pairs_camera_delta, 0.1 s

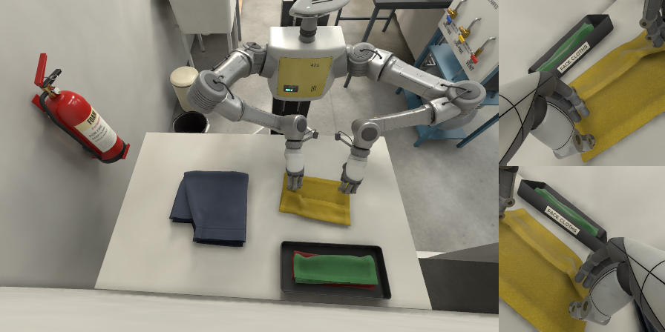R 187 63 952, 4 66 75, -5 75 -66, 30, tips 15 27 134, 24 73 135, 6 73 135, -11 74 131. L 376 71 941, 4 51 86, 23 -84 49, 28, tips 15 -29 134, 25 -72 135, 6 -73 135, -12 -73 131. Base. Camera 919, -4 -49 -87

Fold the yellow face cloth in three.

R: position x=-1 y=-10 z=+8 rotation rx=+7.0 ry=+0.4 rz=+0.0 grip=-2 thumb thumb_x=+0 thumb_y=-1 thumb_z=+0 index index_x=+0 index_y=+1 index_z=+0 middle middle_x=+0 middle_y=-1 middle_z=+0 ring ring_x=+0 ring_y=-1 ring_z=+0 | L: position x=+3 y=+0 z=+1 rotation rx=+0.1 ry=+0.7 rz=+1.3 grip=+1 thumb thumb_x=+0 thumb_y=+1 thumb_z=+0 index index_x=+0 index_y=+0 index_z=+0 middle middle_x=+0 middle_y=-1 middle_z=+0 | base forward=+0 left=+0 turn_left=+0.0
